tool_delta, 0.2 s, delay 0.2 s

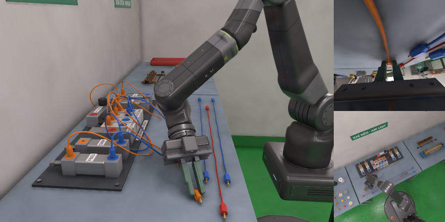R 63 378 513, 20 64 -74, 97 0 25, 14. Base. Camera 1194, 0 34 94, 100 1 0

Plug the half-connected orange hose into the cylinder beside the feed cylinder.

R488499483500503499486 B500500500
